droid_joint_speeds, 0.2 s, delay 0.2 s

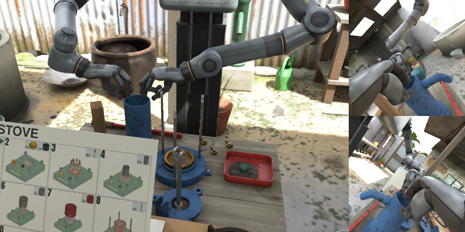R joints 5 65 -23 105 129 -66 -90, 404 -201 204, -3 49 -87, -5 87 49, 23, tips 17 27 124, 25 67 124, 6 66 124, -13 40 66. L joints 39 45 -82 115 34 -10 10, 392 -114 200, 8 -48 -87, -13 86 -49, 15, tips 17 -32 122, 25 -64 124, 6 -64 124, -13 -40 65. Torso joints 672. Base. Camera 1312 126 685, -85 -15 -51, -17 98 0

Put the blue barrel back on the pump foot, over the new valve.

[0.03, -0.13, -0.07, -0.17, -0.08, -0.04, -0.10, 0.76, 0.000, 0.000, 0.000, 0.000, 0.000, 0.000, 0.000, 0.000, 0.000, 0.000, 0.000, 0.000, 0.00, -0.08, -0.07, -0.18, 0.02, 0.12, -0.05, 0.76, 0.003, 0.002, -0.006, 0.000, 0.000, 0.000, 0.000, 0.000, 0.000, 0.000, 0.000, 0.000, 0.000, 0.000, 0.000, 0.00]
